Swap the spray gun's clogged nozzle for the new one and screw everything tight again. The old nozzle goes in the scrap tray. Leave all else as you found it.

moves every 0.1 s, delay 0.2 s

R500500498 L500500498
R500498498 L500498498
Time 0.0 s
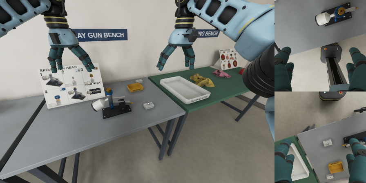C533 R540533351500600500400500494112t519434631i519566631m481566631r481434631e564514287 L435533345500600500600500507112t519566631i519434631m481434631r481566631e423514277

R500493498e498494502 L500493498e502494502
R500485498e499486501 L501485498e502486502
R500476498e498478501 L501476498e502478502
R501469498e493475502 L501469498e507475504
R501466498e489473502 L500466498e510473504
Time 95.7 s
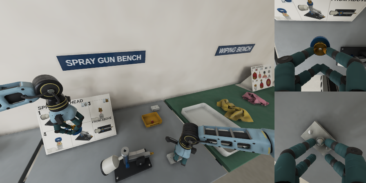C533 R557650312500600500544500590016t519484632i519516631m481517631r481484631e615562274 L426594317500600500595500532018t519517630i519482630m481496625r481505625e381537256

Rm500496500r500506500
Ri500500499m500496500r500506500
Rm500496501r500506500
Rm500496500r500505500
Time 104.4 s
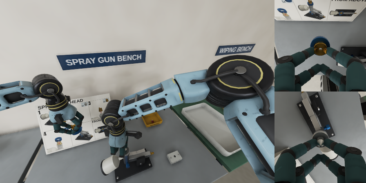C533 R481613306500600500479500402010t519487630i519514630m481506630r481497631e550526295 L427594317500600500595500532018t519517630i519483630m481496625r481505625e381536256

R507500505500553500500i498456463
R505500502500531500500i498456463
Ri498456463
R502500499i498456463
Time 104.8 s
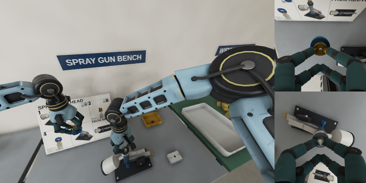C533 R483613308500600500419500441010t518487630i519514630m481506630r481497631e548521292 L427594317500600500595500532018t519517630i519483630m481496625r481505625e381536256

Ri498456463
Ri498456463
Rt500519491i498469482m500472481r500529479
R501500498500498500500t500503499i500494498m500495498r500506498
R500500498500493500500t500498500i500502500m500502500r500498500
R499500497500483500500t500497500i500504500m500503500r500496500
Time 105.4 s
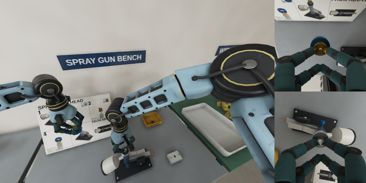C533 R483613308500600500416500445011t518487630i519514630m481506630r481496631e548520292 L427594317500600500595500532018t519517630i519483630m481496625r481505625e381536256

R498500495500470500500t500494500i500506500m500509500r500491500
R496499493500452500500t500492501i500507500m500510500r500487500
R495499490500438500500t500495501i500504501m500509500
R496499489500429500500t500500501i500499501r500492500
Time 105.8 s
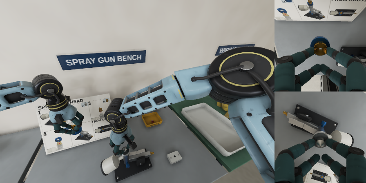C533 R482613308500600500430500428022t518482630i519520630m481512631r481490631e548521293 L427594317500600500595500532018t519517630i519483630m481496625r481505625e381536256

R499499488500426500500m500503500
R501499487500425501500
R504499487500425501500
R506499488500425500500
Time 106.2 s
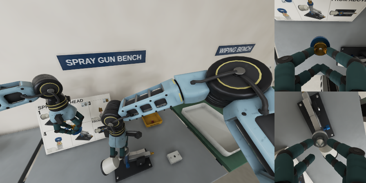C533 R481613304500600500503500400024t518480631i519520631m481519631r481480631e550526296 L427594317500600500595500532018t519517630i519483630m481496625r481505625e381536256

R508499490500425500500e511511506
R510499492500425500500
R511499494500425500500
R513500496500425500500
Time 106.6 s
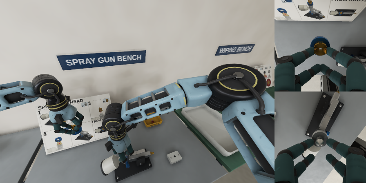C533 R482612301500600500578500437023t518480631i519520631m481520631r481480631e554531298 L427594317500600500595500532018t519517630i519483630m481496625r481505625e381536256

R513500498500425500500
R513500501500425500500
R512499504500425500500e513511503
R511500506500425500500
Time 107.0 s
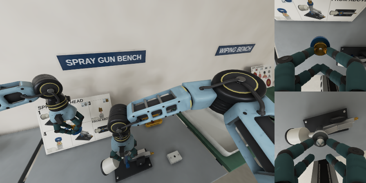C533 R486612300500600500598500518023t518480631i519520631m481520631r481480631e559535300 L427594317500600500595500532018t519517630i519483630m481496625r481505625e381536256

R509500508500425500500
R507500509500425500500
R505500510500425500500
R502500510501425500500e502511503
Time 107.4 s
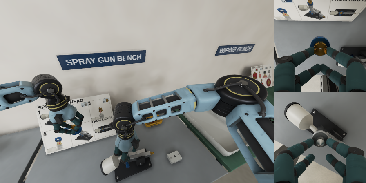C533 R489612302500600500559500581023t518480631i519520631m481520631r481480631e564539301 L427594317500600500595500532018t519517630i519483630m481496625r481505625e381536256

R500499510501425500500e499508502
R497499510501425500500
R496499508500433499500
R497500505500455499500
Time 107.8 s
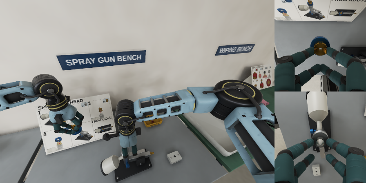C533 R490612306500600500467500594023t518480631i519520631m481520631r481480631e565543302 L427594317500600500595500532018t519518630i519483630m481496625r481505625e381536255

hold
hold
hold
hold
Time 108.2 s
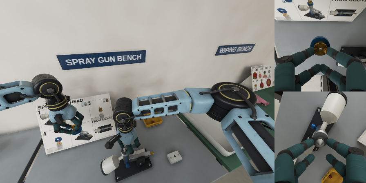C533 R488612308500600500426500567023t518480631i519520631m481520631r481480631e564545303 L427594317500600500595500532018t519518630i519483630m481496625r481505625e381536255

Rt500504500i500496500m500497500r500504500
Rt500505500i500495500m500496500r500506500
Rt500505500i500495500m500496500
Rt500505500i500495500m500496500r500506500
Rt500501500i500499500m500496501r500506500
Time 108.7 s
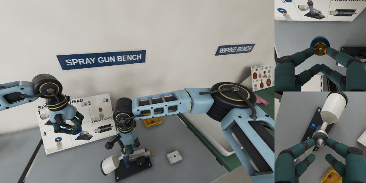C533 R488612308500600500426500567018t518483631i519517631m481518631r481482631e564545303 L427594317500600500595500532018t519518630i519483630m481496625r481505625e381536255

Rm500496500r500506499 Lt500468483i499545463
Rt500500499m500495500r500506500
Rm500494500r500505500
Rr500505500
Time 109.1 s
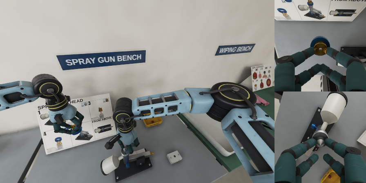C533 R488612308500600500426500567016t518484632i519516632m481513631r481489631e564545303 L427594317500600500595500532018t519517630i519483630m481496625r481505625e381536256

R502499498500505501500m500495500
R503499497500513501500t500504499i500492498m500494498r500505498
R504499496500525501500t500517492i500473486m500476485r500524485
R505500494500537500500t500528484i500459471m500463469r500538469
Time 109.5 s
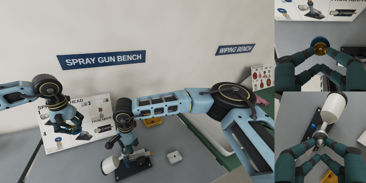C533 R488612308500600500426500568016t518484631i519516632m481508632r481494631e564545303 L427594317500600500595500532018t519517630i519483630m481496625r481505625e381536255

R505500492500551500500t500532479i500454462m500459461r500541460
R505499490500562500500t500531480i500455463m500460462e501491498
R504499488500568500500t500530481e499488497
R502499488500571501500e497487497
